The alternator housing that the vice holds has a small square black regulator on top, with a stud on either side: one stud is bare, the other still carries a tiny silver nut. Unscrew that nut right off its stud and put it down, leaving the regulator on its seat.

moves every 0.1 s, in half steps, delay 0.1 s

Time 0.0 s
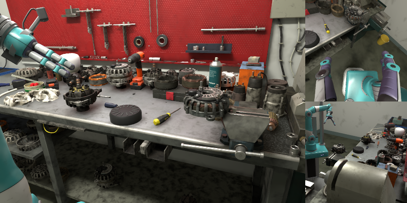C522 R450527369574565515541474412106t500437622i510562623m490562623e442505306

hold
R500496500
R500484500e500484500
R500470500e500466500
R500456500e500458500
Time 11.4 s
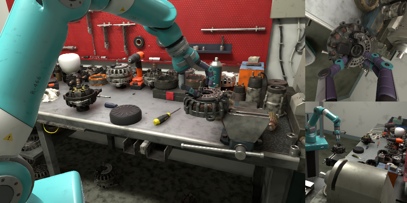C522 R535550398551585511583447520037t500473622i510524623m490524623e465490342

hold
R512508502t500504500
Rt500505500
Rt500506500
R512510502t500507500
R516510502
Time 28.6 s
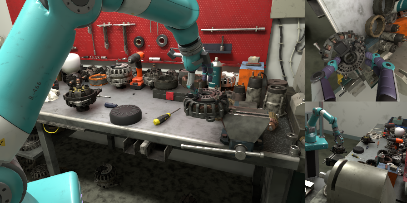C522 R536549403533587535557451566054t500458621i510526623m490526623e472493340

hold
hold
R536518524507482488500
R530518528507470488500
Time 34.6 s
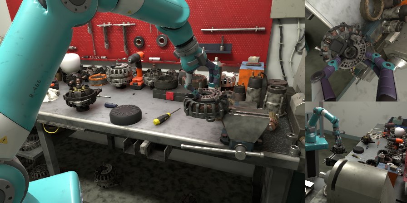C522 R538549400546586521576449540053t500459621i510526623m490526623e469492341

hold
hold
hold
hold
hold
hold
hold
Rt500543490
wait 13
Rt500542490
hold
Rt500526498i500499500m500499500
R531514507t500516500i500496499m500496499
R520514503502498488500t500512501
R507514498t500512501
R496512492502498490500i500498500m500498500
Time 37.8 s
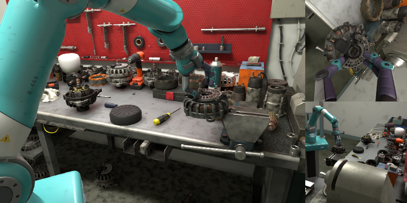C522 R535550398548585522574447542037t500470622i510521622m490521622e465488338

R489500500494486511500
R494502504491486512500t500501500
R498504506492486510500t500499500
R500506504493488508500
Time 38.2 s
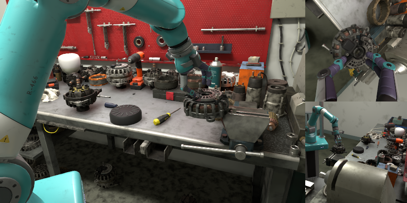C522 R533551399539590522572456553042t500471622i510528623m490528623e466489339

R501504503495492507500
R502502501
R503500499
hold
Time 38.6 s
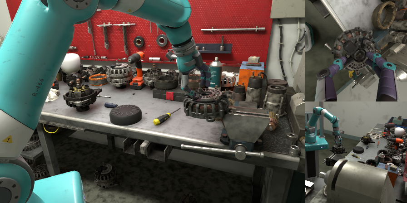C522 R533551399535591522572459556043t500470622i510528623m490528623e468491340

hold
R504502501
R506502502501500498500
R506502502
R505502504
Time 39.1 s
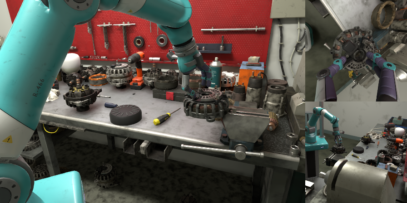C522 R534551400536591522571458556043t500470622i510528623m490528623e468491340

R507502505
R509500505
R513500505
R515504506t500501500
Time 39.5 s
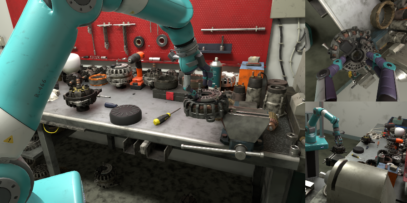C522 R535551400536591522571458556044t500470622i510528623m490528623e470492341

R513504505
Rt500504499
Rt500506499
Rt500508499
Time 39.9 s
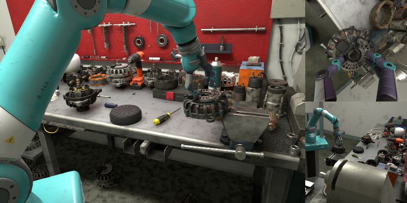C522 R536551401535591522572459556049t500465622i510528623m490528623e471493342

R506504500t500509499
R497502497500498494500t500510499
R488500493502496488500t500510499
R482498491508490484500t500510500
R480494491514486480500
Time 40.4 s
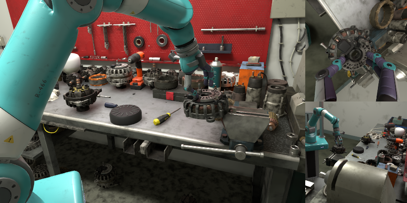C522 R534551400540589523568455557043t500471622i510528623m490528623e466489338

R482494491517482476500t500502500
R486496493519480477500t500496500
R491498495520482480500t500494500
R495498496522484480500
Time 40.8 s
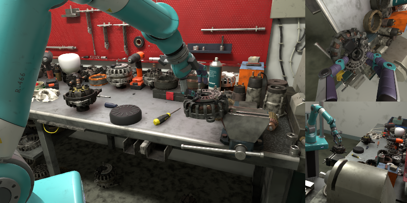C522 R531550399549577540551437558040t500474622i510528623m490528623e460484330

R498498499516490487500
R500500500507496494500
hold
hold
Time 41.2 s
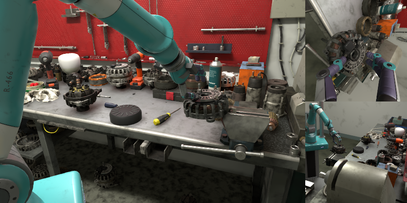C522 R531550399552569550542428555043t500471622i510528623m490528623e458483328

hold
R503502503
R504502506
R504502506
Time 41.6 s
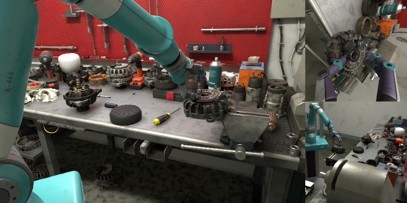C522 R531550399552569550542428555043t500471622i510528623m490528623e459483329

R504500506
R506500507
R510500508
R514502509t500501501
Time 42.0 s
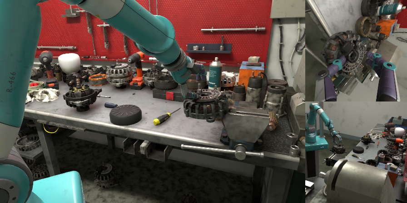C522 R532550400552569550543428555045t500469622i510528623m490528623e460484330

R517504513
R517504511t500504501
R516508510t500506501
Rt500508500
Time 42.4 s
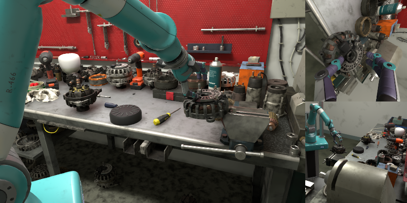C522 R532549401552570549544429555049t500465622i510528623m490528623e460484330

Rt500509500
R516510510t500510500
R523510513t500511500
R532512518t500512500
R532512516t500513500
